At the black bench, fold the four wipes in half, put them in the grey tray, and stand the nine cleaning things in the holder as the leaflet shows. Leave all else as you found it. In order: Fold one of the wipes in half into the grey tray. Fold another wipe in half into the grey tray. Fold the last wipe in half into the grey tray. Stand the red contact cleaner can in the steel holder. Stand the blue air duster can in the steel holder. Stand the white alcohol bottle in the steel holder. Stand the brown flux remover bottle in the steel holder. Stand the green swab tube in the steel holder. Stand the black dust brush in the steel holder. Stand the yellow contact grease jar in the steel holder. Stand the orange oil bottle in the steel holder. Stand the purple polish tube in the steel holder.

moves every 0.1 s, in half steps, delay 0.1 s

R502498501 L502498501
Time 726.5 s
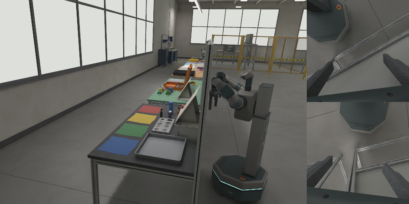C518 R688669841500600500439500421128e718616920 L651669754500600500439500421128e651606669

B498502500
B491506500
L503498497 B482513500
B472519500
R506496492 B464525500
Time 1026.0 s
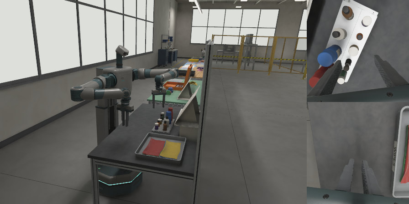C518 R450676647500600500591500459033e367608629 L518664734501600499404500471084e556593811

R498498504500500500540 L532490638502504501500
R498498504500500500540 L532494638502504501505e510500643
R498498504500500500529 L533496636502504501500e502502644
L533498636502504501506e494502644
R499498502 L533500636502504501500e486506647
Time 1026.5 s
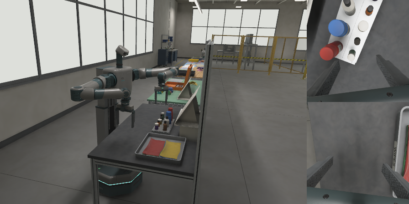C518 R450676647500600500591500459128e366608629 L525663760501600499404500473094e559593839

L532500638502504501505
L532500638500504500500
L533500636500504500504
L533500636
L533500636502504501505
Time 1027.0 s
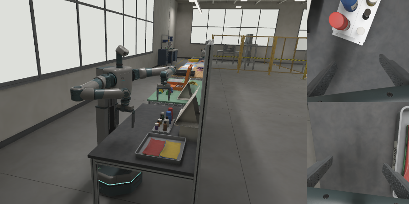C518 R450676647500600500591500459128e366608629 L531663787500600499403500476109e554595869

L533500636e430516644
L533502636503504499504e422512638
L533502636
L533502634501504498504
L533500634
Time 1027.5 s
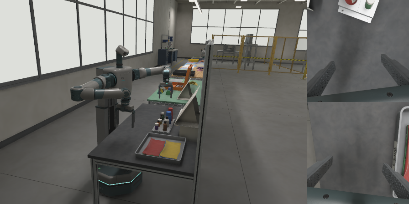C518 R450676647500600500591500459128e367608629 L538663813500600499402500479118e540598899

L535502635500504500503
L534502637
L531504629
L527504614503502499500
L523502594503502499503
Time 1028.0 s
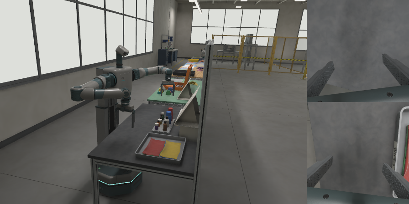C518 R450676647500600500591500459128e367608629 L545664839500600499402500481125e520603921

L518502572
L513500550
L506500529
hold
hold
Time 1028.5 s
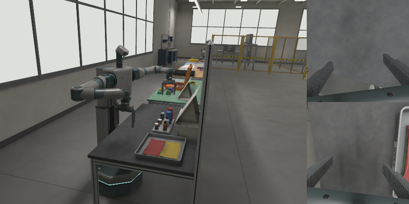C518 R450676647499600500591501459128e367608629 L549664853500600499402500482128e509604928

hold
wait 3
L496498498
hold
hold
hold
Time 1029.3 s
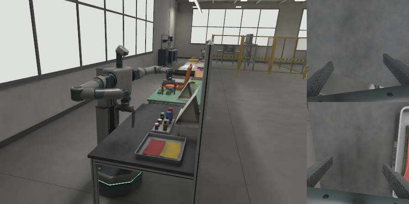C518 R450676647499600500591501459128e367608629 L549664853500600500402500482128e509604928

L498500499
hold
hold
hold
L497498501
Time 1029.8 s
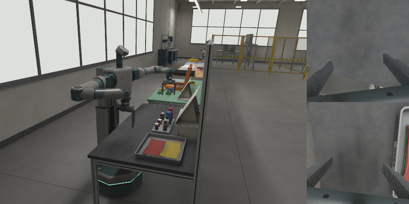C518 R450676647499600500591501459128e367608629 L549665853500600500402500482128e509604928

hold
hold
hold
hold
hold
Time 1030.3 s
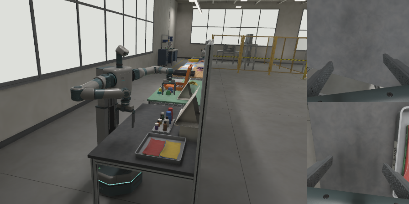C518 R450676647499600500591501459128e367608629 L549665853500600500402500482128e509604928

done
